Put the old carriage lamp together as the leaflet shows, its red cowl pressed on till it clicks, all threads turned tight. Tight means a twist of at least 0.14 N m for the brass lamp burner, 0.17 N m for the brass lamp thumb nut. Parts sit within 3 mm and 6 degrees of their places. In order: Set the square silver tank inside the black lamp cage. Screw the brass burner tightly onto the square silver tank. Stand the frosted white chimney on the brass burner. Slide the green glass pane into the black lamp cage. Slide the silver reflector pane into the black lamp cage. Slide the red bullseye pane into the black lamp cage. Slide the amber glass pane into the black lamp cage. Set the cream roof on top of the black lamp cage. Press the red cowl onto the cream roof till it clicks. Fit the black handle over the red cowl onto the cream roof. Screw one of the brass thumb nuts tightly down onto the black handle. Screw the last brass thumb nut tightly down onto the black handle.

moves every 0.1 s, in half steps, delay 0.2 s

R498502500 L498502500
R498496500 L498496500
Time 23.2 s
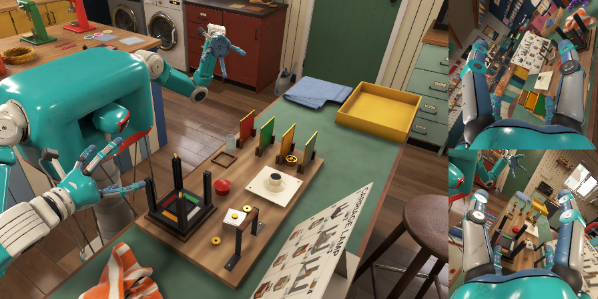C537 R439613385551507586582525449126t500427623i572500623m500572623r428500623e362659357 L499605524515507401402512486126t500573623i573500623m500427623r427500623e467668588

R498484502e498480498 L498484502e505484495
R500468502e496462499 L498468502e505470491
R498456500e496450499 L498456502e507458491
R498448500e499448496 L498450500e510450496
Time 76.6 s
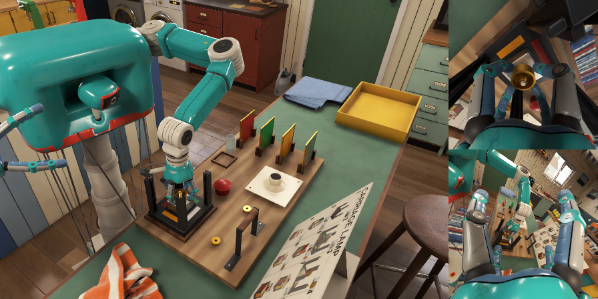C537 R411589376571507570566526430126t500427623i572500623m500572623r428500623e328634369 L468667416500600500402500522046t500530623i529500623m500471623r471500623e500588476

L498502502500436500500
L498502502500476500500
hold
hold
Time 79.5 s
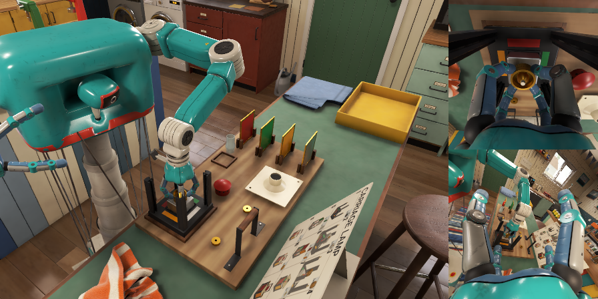C537 R411589376571507570566526430126t500427623i572500623m500572623r428500623e328633369 L469667416500600500481500598034t500525623i525500623m500477622r478500622e500589477

L496502503500504498500t500497499i495500499m500503499r504500499
Lt500501500i501500500m500499500r499500500
L498498502t500502500i502500500m500498500r498500500
L498492502t500503500i503500500m500497500r497500500
L498474502t500504500i504500500m500496500r496500500
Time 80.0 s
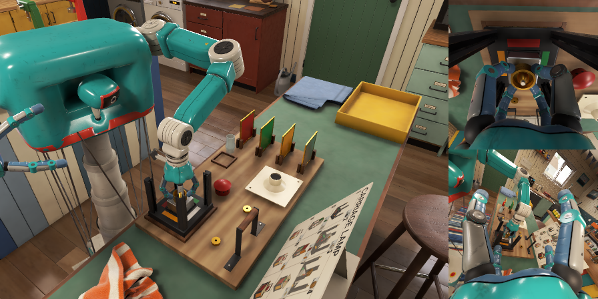C537 R411589376571507570566526430126t500427623i572500623m500572623r428500623e328633369 L468667416500600500482500598038t500527623i527500623m500475623r476500623e500589477

L498452502t500505500i505500500m500493500r494500500
L498428502r494500500e504452510
L500412502e502442512
L503402508500496500500e505442519
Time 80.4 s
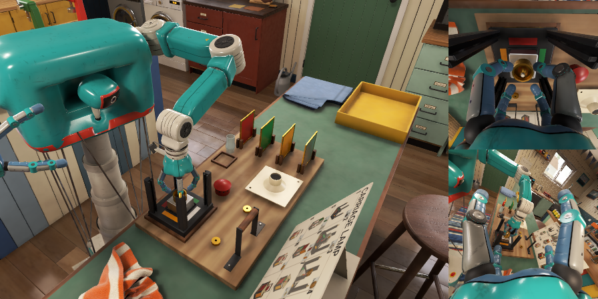C537 R411589376571507570566526430126t500427623i572500623m500572623r428500623e328633369 L468657417500600500482500598049t500532623i532500623m500469623r470500623e501583478

L508406523500492500500r498500500e511444531
L520432549500484500500e524452551
L534464573500474500500
L540498587500468500500
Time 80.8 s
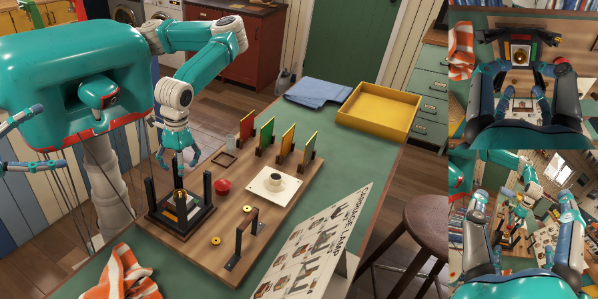C537 R411589376571507570566526430126t500427623i572500623m500572623r428500623e328634369 L471638422500600500476500597051t500532623i533500623m500468623r468500623e503571485

L541524591502466500500
L543534588502466500500
L543536588500468500500
L541536591500468500500
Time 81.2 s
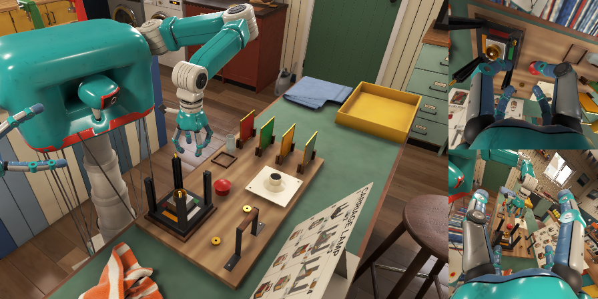C537 R411589376571507570566526430126t500427623i572500623m500572623r428500623e328634369 L480640441500600500452500588051t500532623i533500623m500468623r467500623e512570503

L541536589500466500500e519504590
L541536589502466500500e513502591
L540534587502468500500e507504592
L540534587500468500500e501510595
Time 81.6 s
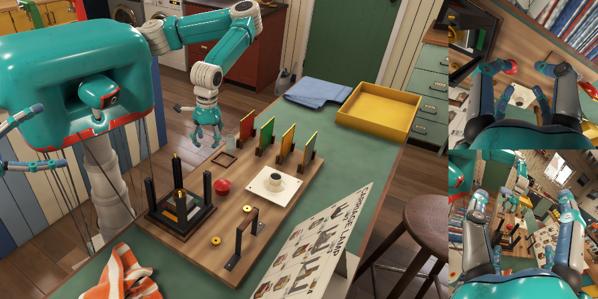C537 R411588376571507570566526430126t500427623i572500623m500572623r428500623e328633369 L489648460500600500432500573051t500532623i533500623m500468623r467500623e516571523

L543536588500466500500e493506592
L543536588500466500500
L541534589500468500500
L540534587500468500500
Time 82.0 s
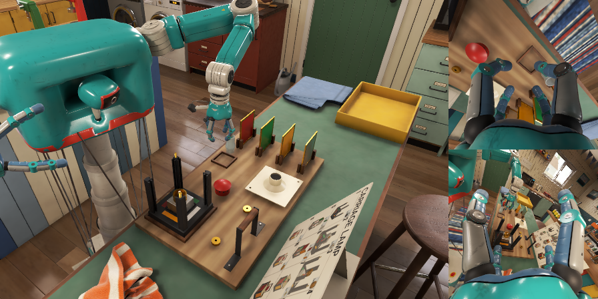C537 R411589376571507570566526430126t500427623i572500623m500572623r428500623e328634369 L498655479500600500416500554051t500532623i533500623m500468623r467500623e515573544

L537536579500470500500
L527538556502478500500
L515538530502488500500
L506524511
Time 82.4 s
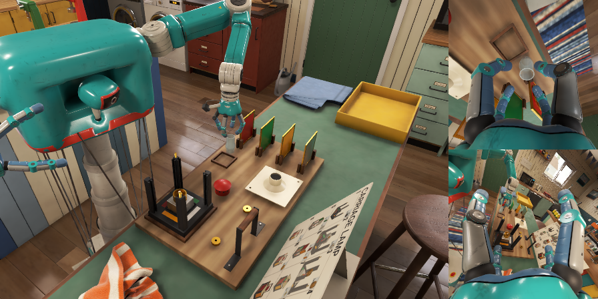C537 R411588376571507570566525430126t500427623i572500623m500572623r428500623e328634369 L505663496500600500406500535051t500532623i533500623m500468623r467500623e510574559

L501510504
hold
hold
hold
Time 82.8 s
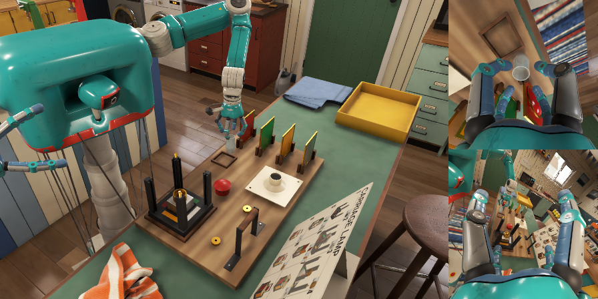C537 R411589376571507570566526430126t500427623i572500623m500572623r428500623e328634369 L506666498500600500406500534051t500532623i533500623m500468623r467500623e510575560

hold
L500500498
hold
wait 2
L500520498t500495500i495500500m500504500r504500500
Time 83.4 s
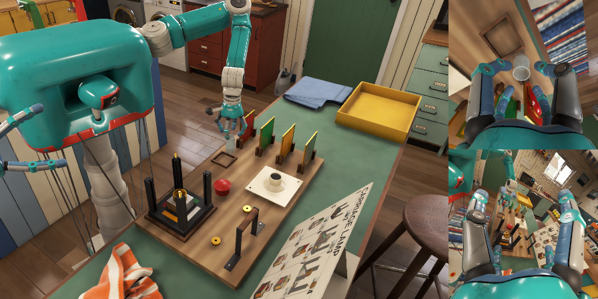C537 R411589376571507570566526430126t500427623i572500623m500572623r428500623e328634369 L506665497500600500406500534051t500532623i533500623m500468623r467500623e510575559

L499538494
L499540496t500495500i495500500m500504500r504500500
L500532500t500495500i495500500m500504500r504500500
L498518502t500495500i495500500m500504500r504500500
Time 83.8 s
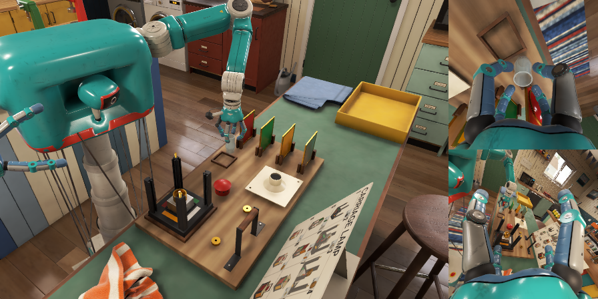C537 R411589376571507570566526430126t500427623i572500623m500572623r428500623e328634369 L506671496500600500406500534044t500528623i529500623m500471623r470500623e512578556

Lt500495500i495500500m500504500r504500500
Lt500495500i495500500m500504500r504500500
Lt500495500i495500500m500504500r504500500
Lt500495500i495500500m500504500r504500500
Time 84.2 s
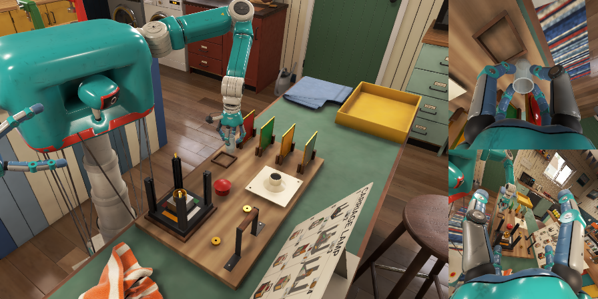C537 R411589376571507570566526430126t500427623i572500623m500572623r428500623e328634369 L506673496500600500406500534034t500522623i523500623m500475623r475500623e513579556

Lt500495500i495500500m500504500r504500500
Lt500501500i494500500m500499500r504500500
Lt500498499i497500499m500502499r501500500
Lt500494497i493500496m500508497r506500497
Lt500490496i488500494m500513495r511500495
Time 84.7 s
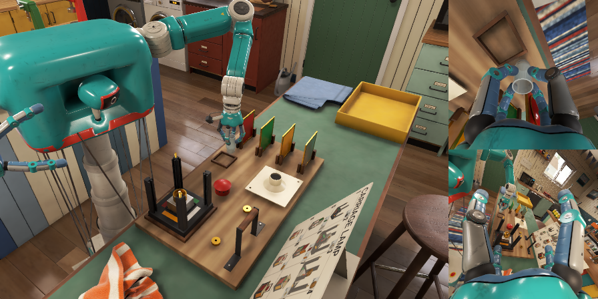C537 R411589376571507570566526430126t500427623i572500623m500572623r428500623e328634369 L506673496500600500406500534030t500520624i519500624m500476623r478500623e513579556

Lt500490495i486500493m500515494r514500494
Lt500491496
hold
L500498500
